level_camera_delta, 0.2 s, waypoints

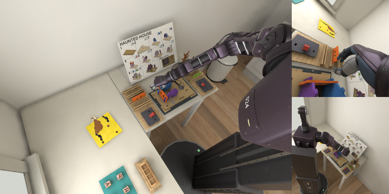R 93 795 522, -14 99 7, -98 -13 -15, 25, tips 13 21 104, 20 58 105, 5 58 105, -8 34 55, -18 33 50. Base. Camera 921, 3 86 51, 100 -3 0

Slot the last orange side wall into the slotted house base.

R478497497501521501501t500499500i500501500m500500500r500500500l500500500 B500500500
